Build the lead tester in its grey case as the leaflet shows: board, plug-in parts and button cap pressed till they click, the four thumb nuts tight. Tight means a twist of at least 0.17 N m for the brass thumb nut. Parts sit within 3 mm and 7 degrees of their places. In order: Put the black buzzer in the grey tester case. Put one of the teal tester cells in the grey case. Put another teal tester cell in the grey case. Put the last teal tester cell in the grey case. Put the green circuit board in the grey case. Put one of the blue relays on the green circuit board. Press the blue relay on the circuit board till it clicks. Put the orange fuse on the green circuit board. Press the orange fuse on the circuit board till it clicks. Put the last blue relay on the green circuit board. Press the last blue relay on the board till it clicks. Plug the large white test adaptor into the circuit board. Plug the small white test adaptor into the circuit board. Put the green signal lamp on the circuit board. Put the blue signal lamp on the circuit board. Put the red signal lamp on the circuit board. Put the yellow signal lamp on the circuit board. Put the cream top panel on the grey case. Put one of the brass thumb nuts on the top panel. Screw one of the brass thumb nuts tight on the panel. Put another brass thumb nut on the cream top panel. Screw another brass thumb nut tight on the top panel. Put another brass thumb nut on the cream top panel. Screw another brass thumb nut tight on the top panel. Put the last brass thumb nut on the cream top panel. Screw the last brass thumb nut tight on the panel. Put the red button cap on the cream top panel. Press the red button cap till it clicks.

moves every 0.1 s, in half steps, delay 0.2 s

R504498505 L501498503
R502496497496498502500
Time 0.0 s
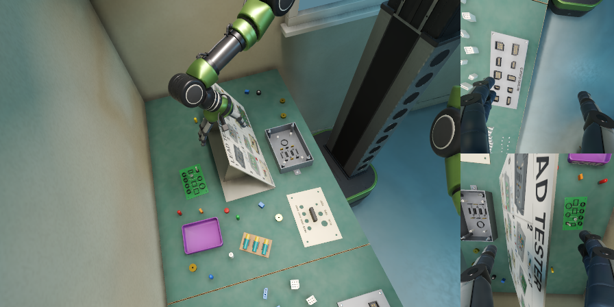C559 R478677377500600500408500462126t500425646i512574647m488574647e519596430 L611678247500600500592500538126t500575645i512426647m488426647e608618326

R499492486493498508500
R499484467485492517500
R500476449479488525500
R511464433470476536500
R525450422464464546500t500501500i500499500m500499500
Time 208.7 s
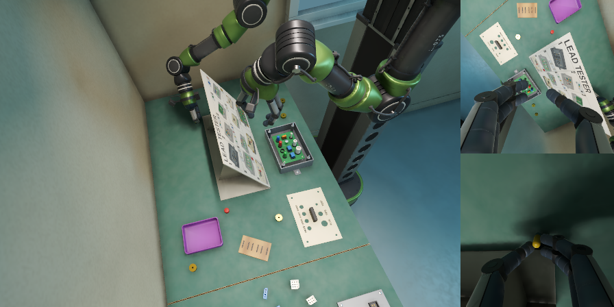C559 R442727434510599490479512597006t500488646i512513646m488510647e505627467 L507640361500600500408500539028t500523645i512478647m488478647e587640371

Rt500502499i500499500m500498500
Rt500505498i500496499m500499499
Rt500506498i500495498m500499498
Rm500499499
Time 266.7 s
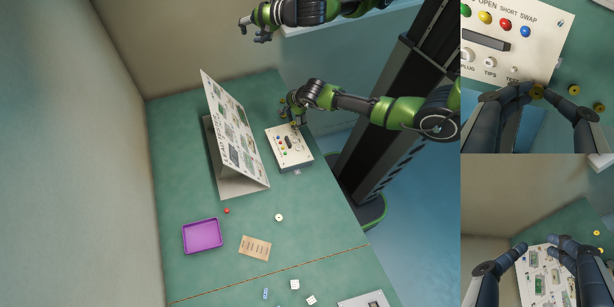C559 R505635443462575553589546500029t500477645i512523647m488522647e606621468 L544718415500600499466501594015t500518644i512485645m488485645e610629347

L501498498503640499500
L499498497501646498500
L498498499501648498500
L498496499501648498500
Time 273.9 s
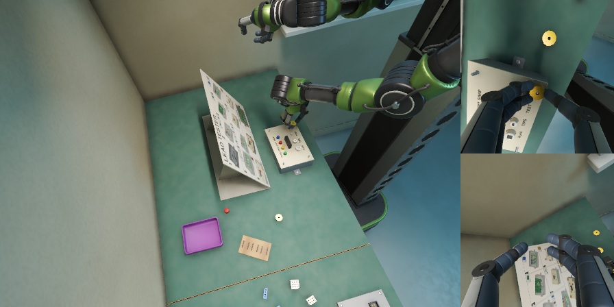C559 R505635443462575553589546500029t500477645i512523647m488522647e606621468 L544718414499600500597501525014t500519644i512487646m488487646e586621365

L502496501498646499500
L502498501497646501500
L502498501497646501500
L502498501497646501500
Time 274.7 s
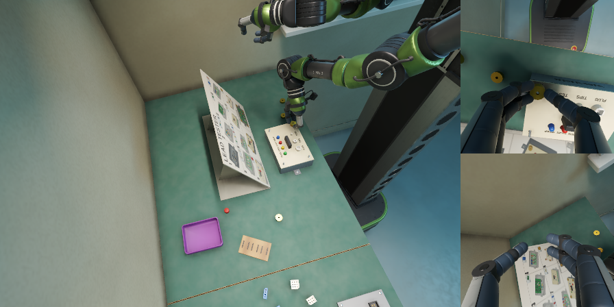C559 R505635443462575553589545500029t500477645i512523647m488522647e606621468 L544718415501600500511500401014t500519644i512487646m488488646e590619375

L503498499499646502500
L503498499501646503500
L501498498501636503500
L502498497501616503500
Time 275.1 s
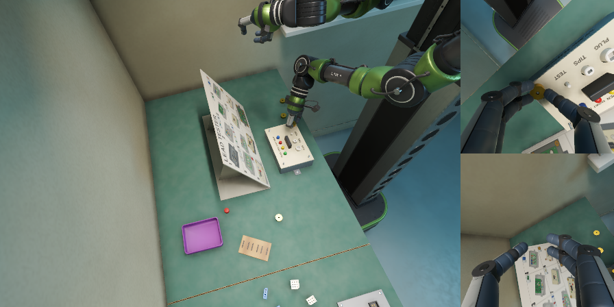C559 R505635443462575553589545500029t500477645i512523647m488522647e606621468 L544718415501600500432501427014t500519644i512487646m488488646e602626363

L502496497500584504500i500513495m500510496
L502498497501548503500
L501498498501522503500
hold
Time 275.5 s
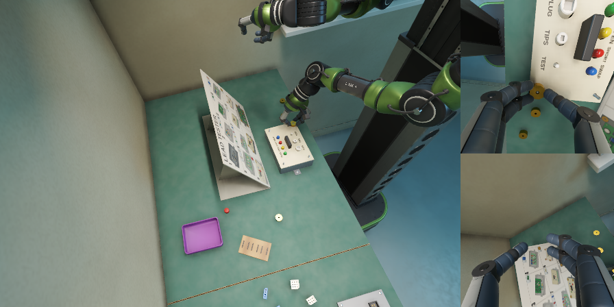C559 R505635443462575553589546500029t500477645i512523647m488522647e606621468 L544718415500600499402500481015t500519644i512486646m488488646e608628354

hold
hold
L502498497502528501500
L502498497500550500500
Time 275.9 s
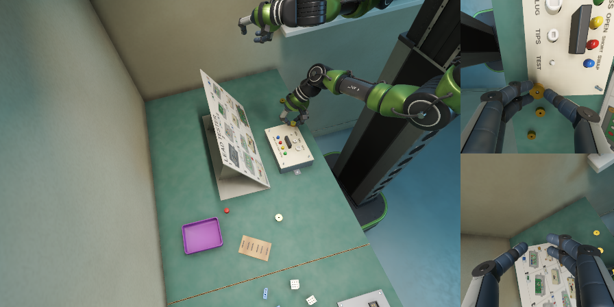C559 R505635443462575553589546500029t500477645i512523647m488522647e606621468 L544718415500600500401500487015t500519644i512485646m488488646e608628354

L500498496500548500500
L499498497499528502500
hold
L501498498502504501500
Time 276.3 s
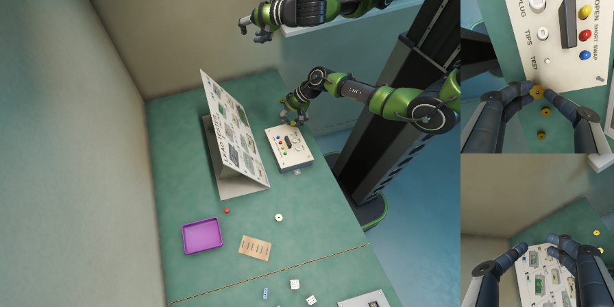C559 R505635443462575553589546500029t500477645i512523647m488522647e606621468 L544718415500600500400500508015t500519644i512485646m488488646e610629351

hold
Li500515493
Lt500489496i500512496m500508497
Lt500496499i500504499m500503499
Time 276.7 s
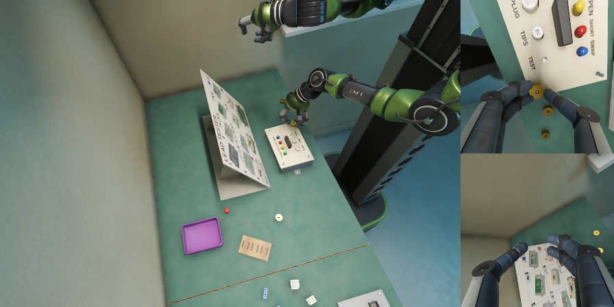C559 R505635443462575553589546500029t500477645i512523647m488522647e606621468 L544718415500600500401500511015t500518644i512485646m488488646e611629350

Lt500501500i500499500m500499500
Lt500502500i500498500m500498500
Lt500503500i500498500m500497500
Lt500504500i500498500m500497500
Lt500503500
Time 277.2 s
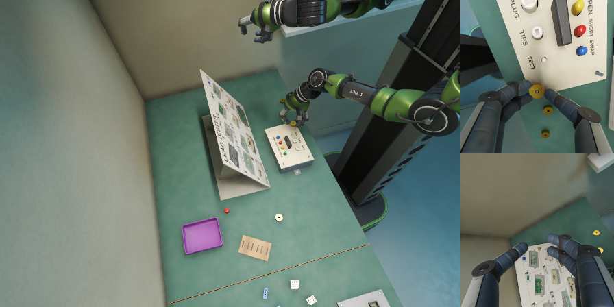C559 R505635443462575553589546500029t500477645i512523647m488522647e606621468 L544718415500600500401500511020t500521644i512482647m488485647e611629350

Lt500499500m500498500
L501494498t500497500
L501472498t500498500i500497500m500497500
L502444492500498500500t500500501m500495500
L506422455500490500500t500502501
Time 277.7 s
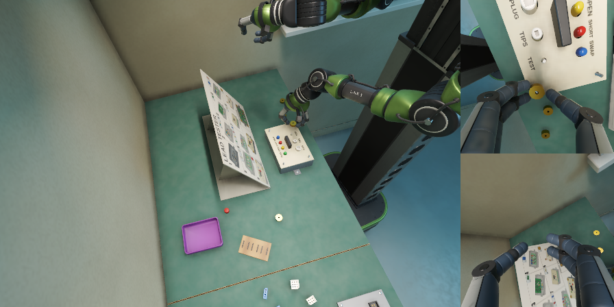C559 R505635443462575553589546500029t500477645i512523647m488522647e606621468 L544718415500600500401500511023t500521644i512480647m488483647e611629349

L512414409500478500500
L517424368498466499500
L519434349500460500500t500501500m500499500
L520446340498454499500
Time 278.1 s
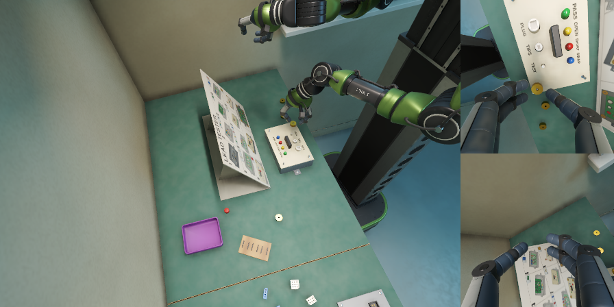C559 R505635443462575553589545500029t500477645i512523647m488522647e606621468 L544705406500600501400500503027t500523645i512478647m488478647e619630339

L521450338498450499500
L521452338497446501500
L519452337497444501500
L519452337497444501500
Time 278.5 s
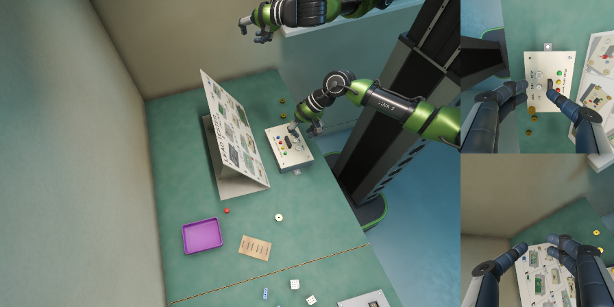C559 R505635443462575553589546500029t500477645i512523647m488522647e606621468 L548695379500600501403500477029t500523645i512478647m488478647e634628329

L519452337497442501500
L519452337497442501500
L519452337497442501500
L519452337498442499500
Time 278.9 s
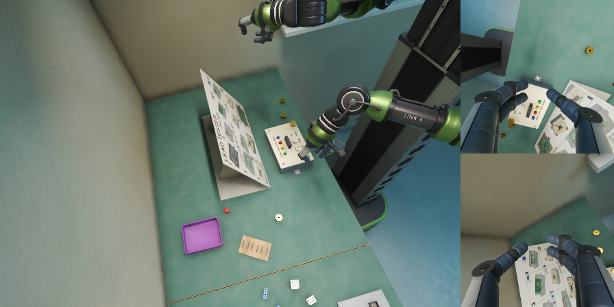C559 R505635443462575553589546500029t500477645i512523647m488522647e606621468 L551687351500600501416500446029t500523645i512478647m488478647e647625331

L519452337498444499500
L519450337496446500500
L518450339496450500500
L519452337496454500500
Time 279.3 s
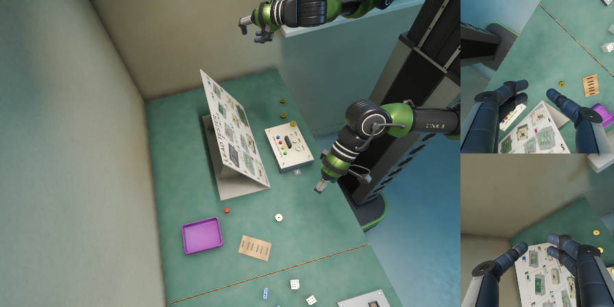C559 R505635443462575553589546500029t500477645i512523647m488522647e606621468 L554679323500600502438501421029t500523645i512478647m488477647e650624344

L517454341498458499500
L516460363498466499500
L512468393497476498500
L508480435
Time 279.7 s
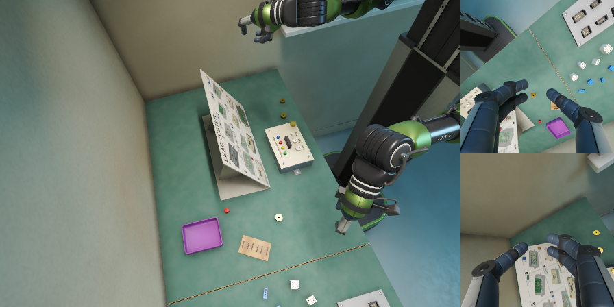C559 R505635443462575553589546500029t500477645i512523647m488522647e606621468 L556671296499600501462501408029t500523645i512478647m488477647e638627351

L505490468
L503496490498498499500
hold
hold
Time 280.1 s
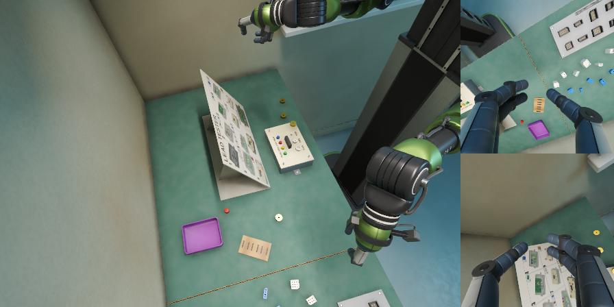C559 R505635443462575553589546500029t500477645i512523647m488522647e606621468 L558667285500600500469500405029t500523645i512478647m488477647e633628350

B499500500
B492498500
B479493500
B464488500
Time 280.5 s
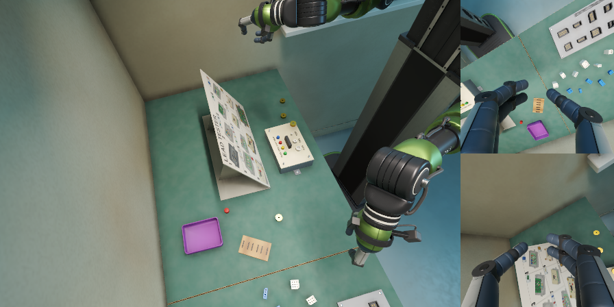C559 R505635443462575553589545500029t500477645i512523647m488522647e606621468 L558667285500600500469500405029t500523645i512478647m488477647e634628351

B452485500
B445483500
B444483500
B448484500
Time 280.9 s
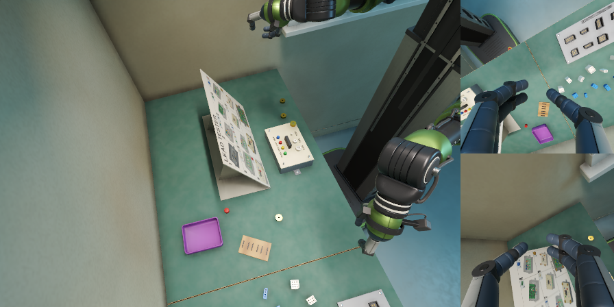C559 R517635453462575554589545500029t500477645i512523647m488522647e622621481 L570668296501600500469500405029t500523645i512478647m488477647e649628363

B457487500
L489506491 B469490500
B485495500
hold
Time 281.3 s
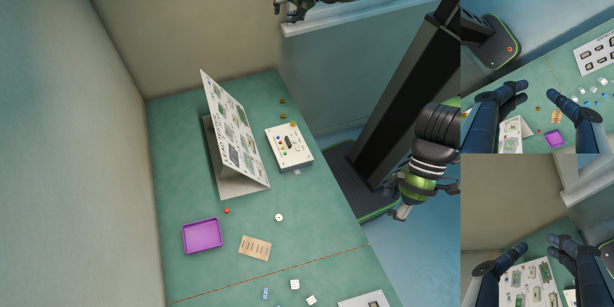C559 R536635468461575553589546500029t500477645i512523647m488522647e636621493 L588667311500600499469499405029t500523645i512478647m488477647e663628375

hold
hold
hold
hold
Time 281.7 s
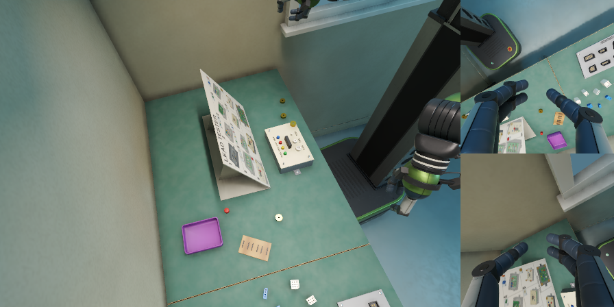C559 R535635468462575553589545500029t500477645i512523647m488522647e636621493 L588668311500600500469500405029t500523645i512478647m488477647e664628376

L507496504499500502500
hold
L500500500
hold
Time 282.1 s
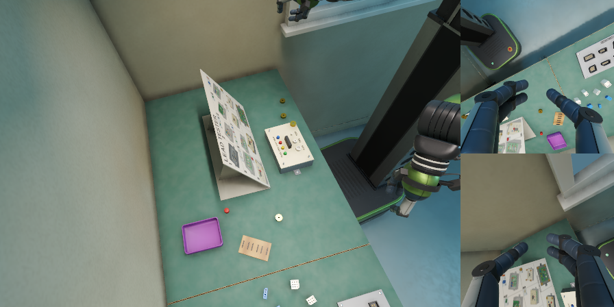C559 R536635469462575553589546500029t500477645i512523647m488522647e637621494 L589667311500600500469500405029t500523645i512478647m488477647e664628376

hold
hold
hold
R504522498497500498500
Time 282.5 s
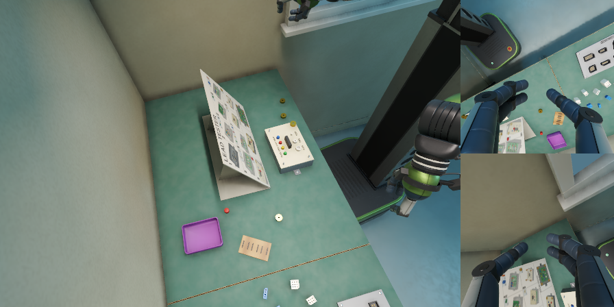C559 R536635469462575553589545500029t500477645i512523647m488522647e637621493 L589667311500600500469500405029t500523645i512478647m488477647e664628376

R504552493491500495500
R504594486486500489500
R504624481477502484500
R503644479470502480500
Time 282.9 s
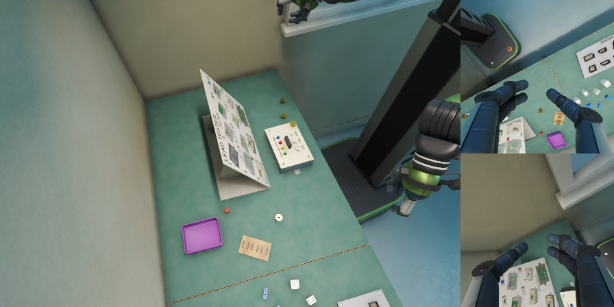C559 R536640468463577551590544499029t500477645i512523647m488522647e637621494 L589667311500600500469499405029t500523645i512478647m488477647e664628376

R506652478465502477500
R506656478463502476500
R507656476461502475500
R504656477460502474500
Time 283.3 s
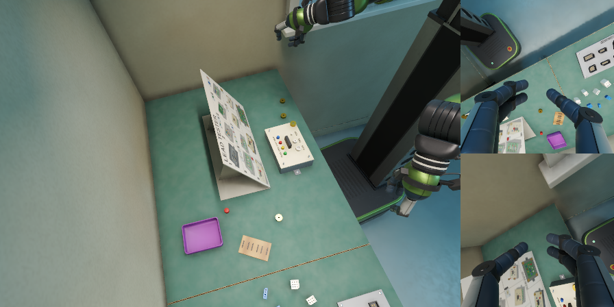C559 R537665464473589538594532491029t500477645i512523647m488522647e639621489 L589667311500600500469500405029t500523645i512478647m488477647e664628376

R503654479460502474500
R504654481463502476500
R503652483467502478500
R503638490473502482500
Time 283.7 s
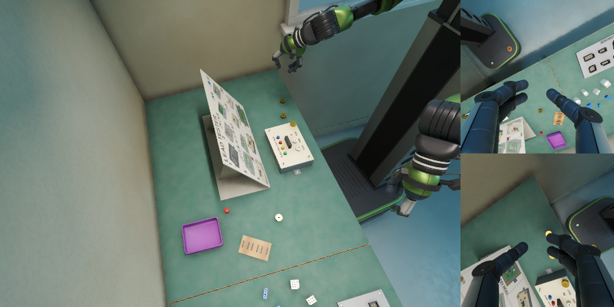C559 R538693459489598517598514484029t500477645i512523647m488522647e638624481 L589667311500600500469499405029t500523645i512478647m488477647e664628376

R501616494480502486500
R501584498488500493500
R503554499
R503528502
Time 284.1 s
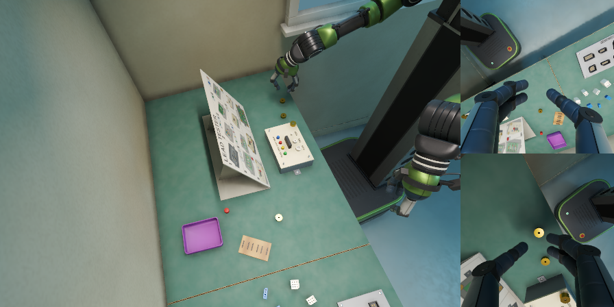C559 R538716457500600502598501482029t500477645i512523647m488522647e631627475 L589667311500600500469500405029t500523645i512478647m488477647e664628376

hold
hold
hold
hold
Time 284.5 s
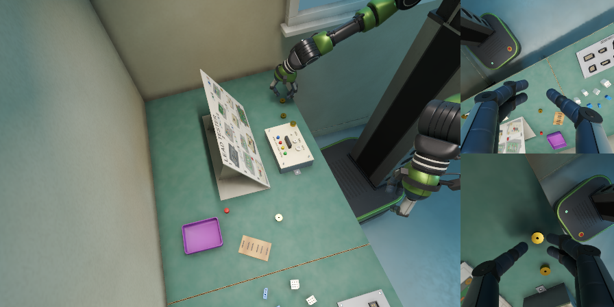C559 R538722457500600500598500482029t500477645i512523647m488522647e630627474 L589667311500600500469500405029t500523645i512478647m488477647e664628376

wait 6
R500516500
R498534499
R498548499
R498548499
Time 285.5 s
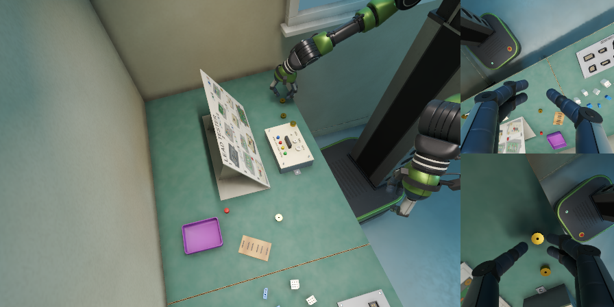C559 R538724457500600500598500482029t500477645i512523647m488522647e629627474 L589667311500600500469500405029t500523645i512478647m488477647e664628376

R500532500
R502516501
hold
Rt500504500i500495500m500495500
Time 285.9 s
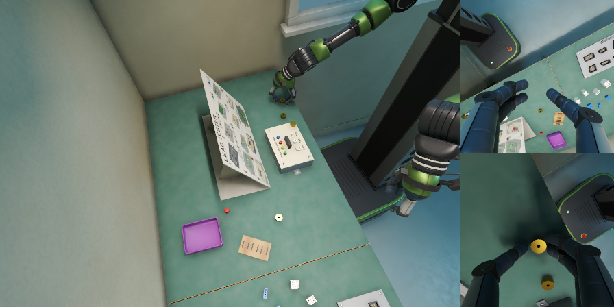C559 R538730457500600500598500482029t500477645i512523647m488523647e625628473 L589667311500600500469500405029t500523645i512478647m488477647e664628376

Rt500505500
Ri500495500m500495500
Rt500505500i500495500m500495500
Rt500505500i500495500m500495500
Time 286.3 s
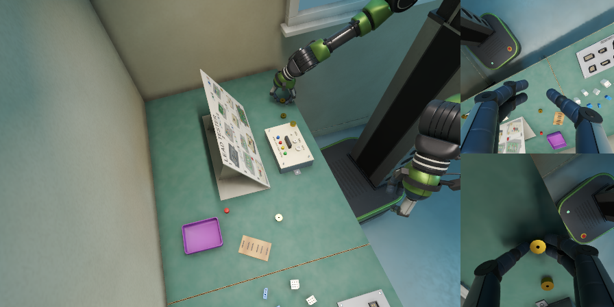C559 R538730457500600500598500482021t500481645i512519647m488519647e625628473 L589667311500600500469500405029t500523645i512478647m488477647e664628376

Rt500501500i500495500m500495500
Rt500502499i500498499m500498499
Rt500505498i500497498m500497498
hold
Ri500496499m500496499
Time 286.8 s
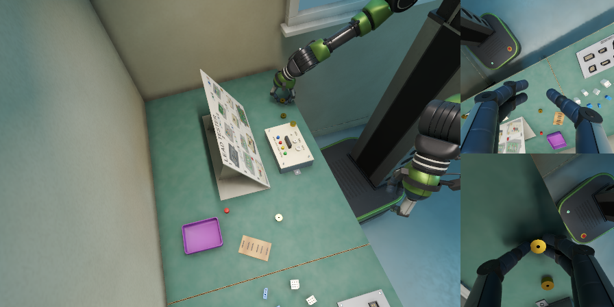C559 R538730457500600500598500482018t500481646i512517647m488517647e625628473 L589667311500600500469500405029t500523645i512478647m488477647e664628376

hold
hold
R502476501
R501448498
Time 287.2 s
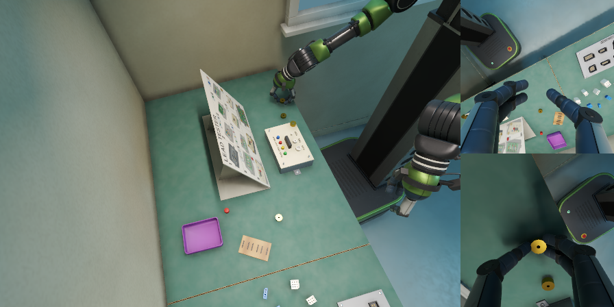C559 R538730457500600500598500482017t500482645i512517647m488516647e625628473 L589667311500600500469500405029t500523645i512478647m488477647e664628376

R495408485500492500500
R488386465500484500500
R473390428498474499500
R463416393498470499500
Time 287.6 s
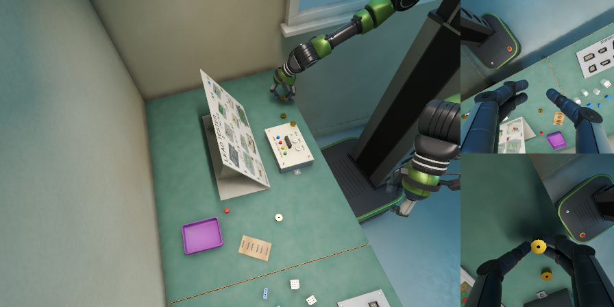C559 R537720456500600500599500484017t500482645i512517647m488517647e630627475 L589667311500600500469500405029t500523645i512478647m488477647e664628376

R452450365497464501500
R447478353497462501500
R445496349498464499500
R447506353498466499500
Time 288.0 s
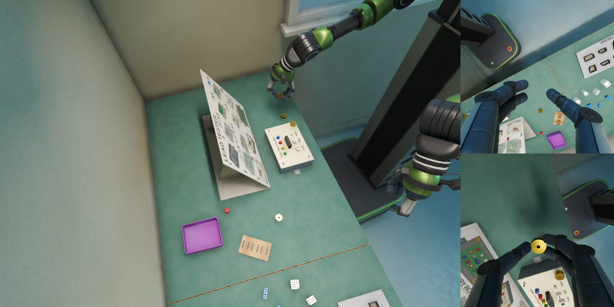C559 R531707437499600500600501503017t500482645i512517647m488517647e621629475 L589667311500600499469499405029t500523645i512478647m488477647e664628376

R455518371497472501500
R467532399497478501500
R480538439
R493536473
